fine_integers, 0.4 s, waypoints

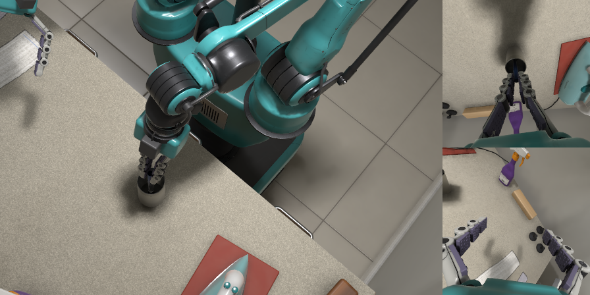R 459 -192 1094, 69 33 -64, 65 -68 34, 116. L 396 109 986, 26 4 -97, -17 99 0, 10. Camera 649 363 2080, -32 -16 -93, -65 76 10
45911,-19162,109440,25494,12560,13240,11600,39555,10937,98593,-2481,28690,256,951

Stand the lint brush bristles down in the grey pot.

45918,-19166,109436,25484,12558,13250,11600,39515,10930,98629,-2478,28721,287,5403
